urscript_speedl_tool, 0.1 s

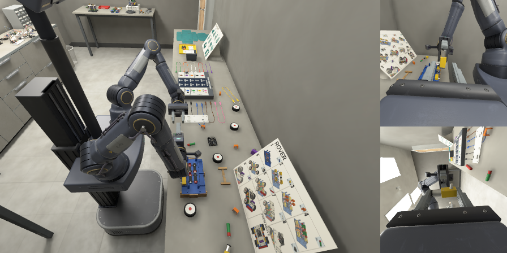R -31 636 598, -5 1 100, 2 100 -1, 62. L -36 637 669, 6 0 -100, -100 0 -6, 40. Base. Camera 853, 3 71 70, 100 -4 0

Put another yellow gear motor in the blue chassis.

speedl(in_tool([-0.002, -0.003, 0.004, 0.00, 0.00, 0.00]), a=5) # right
rq_move(135) # right
speedl(in_tool([-0.002, 0.001, -0.005, 0.00, 0.00, 0.00]), a=5) # left
rq_move(163) # left
set_base([0.000, 0.000, 0.00])
